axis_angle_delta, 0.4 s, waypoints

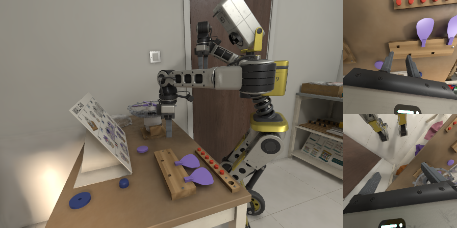R 275 48 343, 0 0 -100, 0 100 0, 110. L 320 459 119, 4 2 -100, -38 93 0, 34. Base. Camera 54 1016 371, 39 -88 -28, -92 -39 -6

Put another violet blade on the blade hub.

right position: 0.0 0.0 0.0
left position: -5.4 6.1 -4.9; rotation: 0.01 -0.02 1.00 17.3
base: 0.0 0.0 0.0
